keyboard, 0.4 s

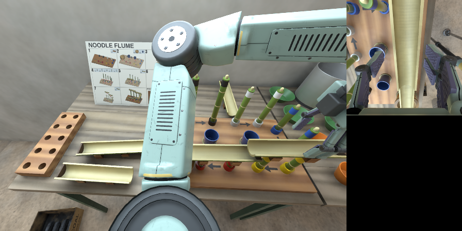R 346 308 197, 0 100 1, -7 1 -100, 72. Base. Head -8 48. Camera 518, 0 74 67, 100 0 0

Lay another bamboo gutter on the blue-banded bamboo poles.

> a11 r44 w52 e12 z4
